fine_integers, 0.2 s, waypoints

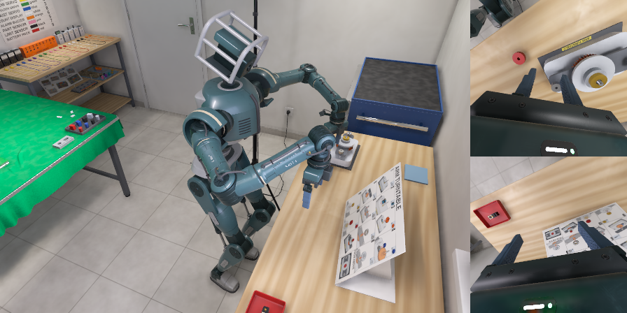R 487 -251 317, 0 0 -100, 0 100 0, 110. L 400 328 117, -1 1 -100, 55 84 0, 49. Base. Camera 669 -992 1037, -42 67 -61, 86 51 -3
48706,-25141,31676,-7,31413,6,11000,39963,32757,11713,-8992,-30007,-95,4872,0,0,0

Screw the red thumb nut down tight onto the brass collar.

48695,-25157,31651,-4,31408,7,11000,37965,28812,9813,-2419,-31221,-62,4872,-3,-7,4
